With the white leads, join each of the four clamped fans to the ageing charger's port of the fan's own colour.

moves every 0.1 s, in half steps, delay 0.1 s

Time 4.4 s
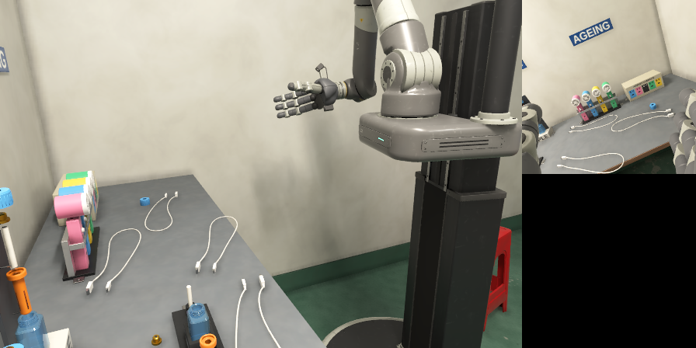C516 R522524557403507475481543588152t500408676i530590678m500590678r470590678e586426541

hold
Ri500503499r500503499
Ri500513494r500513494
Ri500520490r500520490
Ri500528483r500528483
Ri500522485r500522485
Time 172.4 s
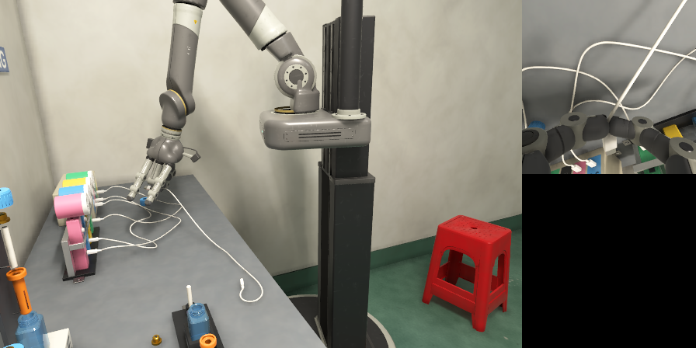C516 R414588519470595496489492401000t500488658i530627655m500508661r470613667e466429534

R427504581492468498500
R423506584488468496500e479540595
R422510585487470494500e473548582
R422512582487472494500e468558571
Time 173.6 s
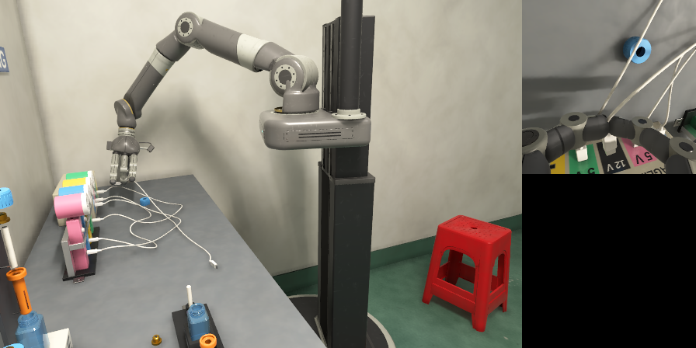C516 R367598571495593465534468412000t500488658i530627655m500508661r470613667e444476571

R450526552501500497500
R456524543501500497500
R466522536502500499500
R478514521503500501500
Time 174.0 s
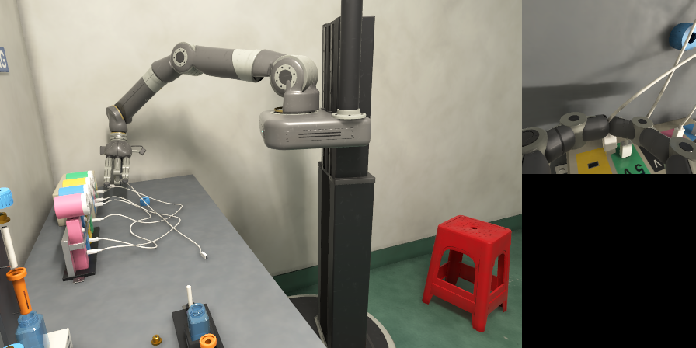C516 R357604581499593464534466412000t500488658i530627655m500508661r470613667e439497572

hold
hold
R498498501
hold
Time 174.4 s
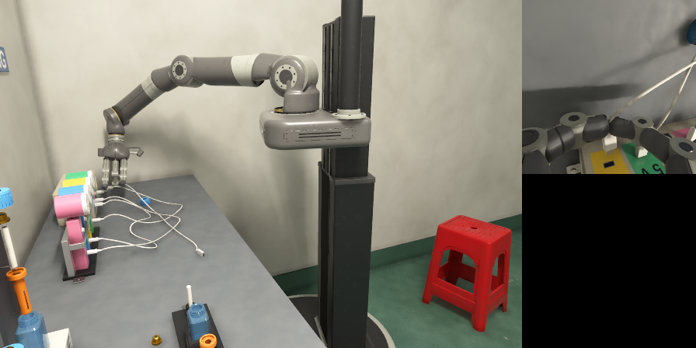C516 R355605583499594465534467412000t500489658i530627655m500508661r470613667e439500572

hold
hold
hold
R490502495
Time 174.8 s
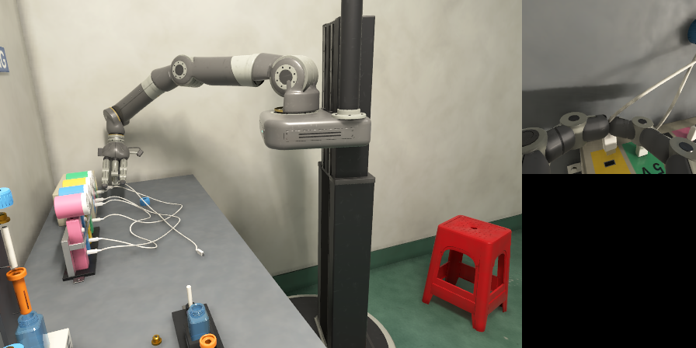C516 R355605583499594465534467412000t500489658i530627655m500508661r470613667e439500572

R479502490
R479502490
R487500494
R493500497
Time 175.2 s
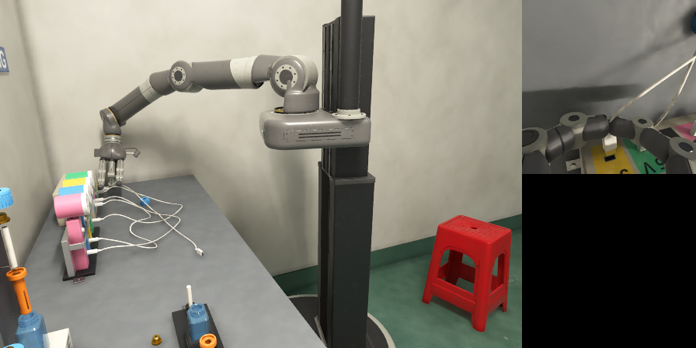C516 R351606581499594465534467412000t500489658i530627655m500508661r470613667e437506570

R494502499
R493502497
R496502498
R497500499
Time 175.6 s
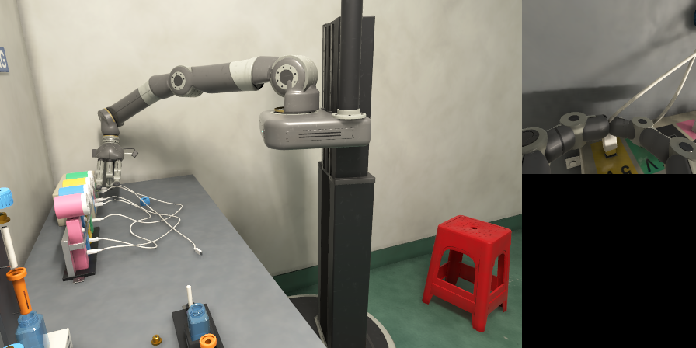C516 R350606581499594465534467412000t500489658i530627655m500508661r470613667e437509569

R498498497498500501500
R498496497499498503500
R498492497
hold
